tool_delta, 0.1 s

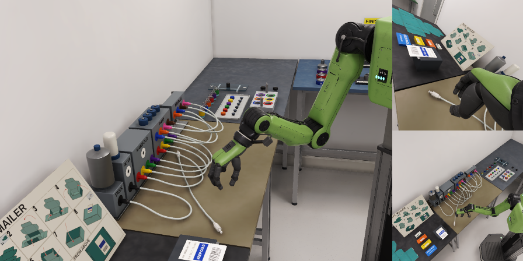R 50 730 1125, -6 100 -4, -94 -6 -32, 27, tips 15 26 124, 24 67 125, 7 68 125, -10 40 66. Base. Camera 1720, -3 43 90, 100 6 0

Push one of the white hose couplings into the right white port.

R503515524500501500499t500500500i500500500m500500500r500500500 B500500500
